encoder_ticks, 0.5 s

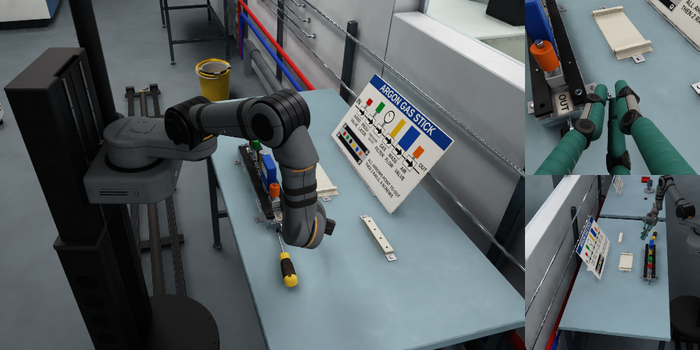R joints 10 34 60 111 29 75 -57, 493 -9 76, 11 84 -53, 76 28 59, 13. Torso joints 787. Base. Camera 384 -911 846, -1 81 -59, 100 1 0
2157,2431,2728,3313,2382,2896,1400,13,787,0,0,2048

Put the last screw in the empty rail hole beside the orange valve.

2271,2461,2909,3304,2216,3047,731,10,787,0,0,2048
